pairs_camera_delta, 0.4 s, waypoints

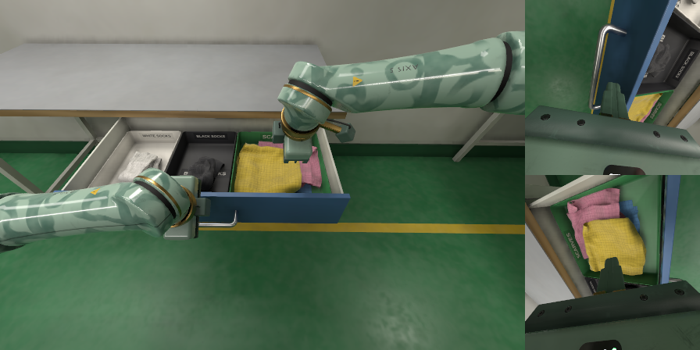R 63 -53 507, -2 30 95, -1 95 -30, 0. L -144 80 489, 1 21 98, 0 -98 21, 0. Base. Head 0 48. Camera 517, 0 -67 -74

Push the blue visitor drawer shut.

R: position x=+0 y=+0 z=+0 rotation rx=-0.1 ry=+0.0 rz=+0.0 | L: position x=+0 y=-10 z=+9 rotation rx=+0.7 ry=+0.0 rz=+0.0 | base forward=+0 left=+0 turn_left=+0.0
